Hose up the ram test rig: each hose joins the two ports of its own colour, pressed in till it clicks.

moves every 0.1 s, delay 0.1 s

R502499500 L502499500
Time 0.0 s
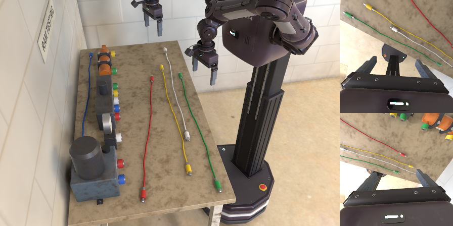C543 R485689597500600500446500584110e538598646 L539699513500600500446500584110e579593459

R502496500 L502497500
R502489500e498491499 L501490499e499491500
R502481499e497482499 L501481499e499482500
R502476499e498478499 L502476500e500478500
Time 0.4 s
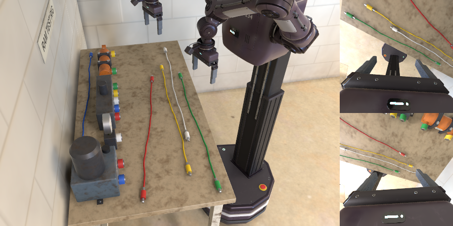C543 R484685597500600500446500584110e539596646 L539695513500600500446500584110e579591459

R502475500e499479499 L503476500e501479500
R502477500e499479499 L502478499e500480501
R502483500e497481499 L501483500e497481501
R502491500e495486500 L501490500e495487501
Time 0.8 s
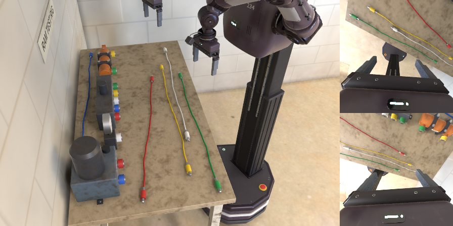C543 R485675597500600500446500584110e539586646 L539685513500600500446500584110e580582459

R501497500
hold
hold
hold
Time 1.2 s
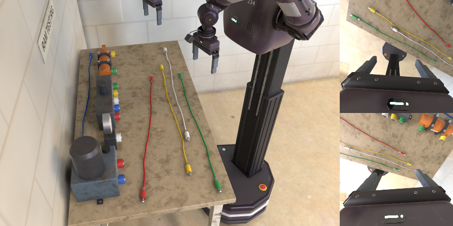C543 R484674597500600500446500584110e538583646 L539684513501600500446500584110e579578459

hold
B503498495
B510491483
B519482468
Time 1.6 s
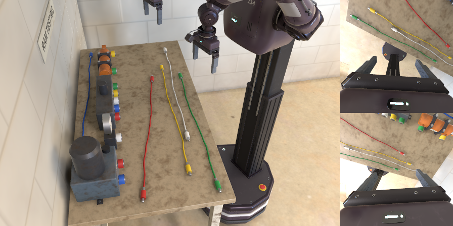C543 R485673598500600500447500585110e538583646 L539684514500600500447500585110e578578459

B527474453
B533468442
B537463435
B538462433
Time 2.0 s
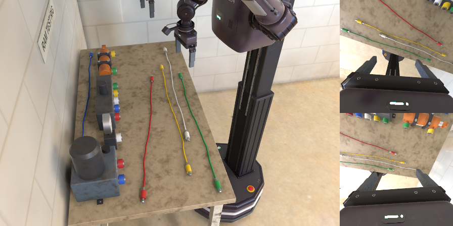C543 R475674620500600500461500592110e536583658 L516684528500600500461500592110e551578467

B537463434
B533467440
B527473450
B520480463
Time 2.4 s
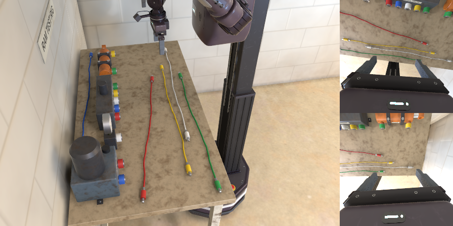C543 R469674651501600500479501598110e537583675 L491684553501600499480501598110e513578486

B512489479
hold
hold
hold
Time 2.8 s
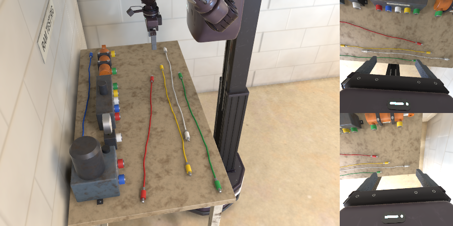C543 R469674659500600500485500599110e539583682 L485684560500600499485501599110e500578494

hold
hold
hold
hold
